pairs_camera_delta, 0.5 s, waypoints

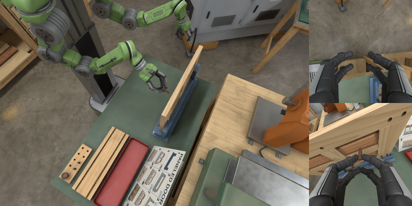R 40 -78 823, 64 61 46, -65 75 -9, 4, tips 18 -11 146, 18 10 146, -18 6 145, -18 -5 146. L 216 -460 1105, 33 31 89, 83 36 -43, 35, tips 19 25 146, 18 -26 147, -18 -26 147, -18 25 147. Base. Camera 972, 1 -42 -91

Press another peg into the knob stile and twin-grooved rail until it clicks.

R: position x=+49 y=-58 z=+11 rotation rx=-15.7 ry=-2.5 rz=-11.8 grip=-4 thumb thumb_x=+0 thumb_y=+11 thumb_z=-5 index index_x=+0 index_y=-16 index_z=-7 middle middle_x=+0 middle_y=-13 middle_z=-7 ring ring_x=+0 ring_y=+14 ring_z=-7 | L: position x=+0 y=+0 z=+0 grip=-1 thumb thumb_x=+0 thumb_y=+0 thumb_z=+0 index index_x=+0 index_y=+0 index_z=+0 middle middle_x=+0 middle_y=+0 middle_z=+0 ring ring_x=+0 ring_y=-1 ring_z=+0 | base forward=+0 left=+0 turn_left=+0.0
